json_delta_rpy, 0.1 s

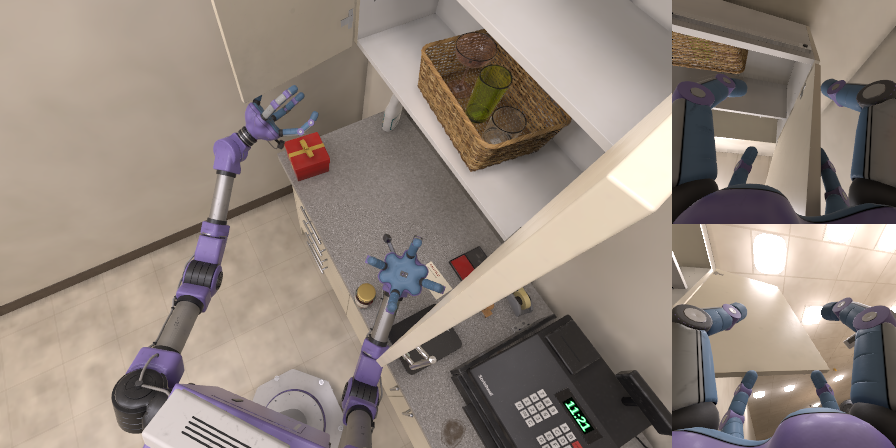R 506 -211 478, -33 3 94, -94 5 -34, 140, tips 0 -80 179, 80 0 179, 0 80 179, -79 0 179. L 923 248 497, 71 -56 41, 60 18 -78, 139, tips 0 80 179, 79 0 179, 0 -79 179, -83 1 179. Camera 198 -141 1331, 40 14 -91, 35 -94 1

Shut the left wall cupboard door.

{"right": {"position": {"x": -9.0, "y": -3.0, "z": -3.3}, "rotation": {"roll": 1.5, "pitch": -1.9, "yaw": -2.4}}, "left": {"position": {"x": -1.6, "y": -11.6, "z": -2.8}, "rotation": {"roll": 4.7, "pitch": -2.7, "yaw": 1.9}, "grip": 0.72}}
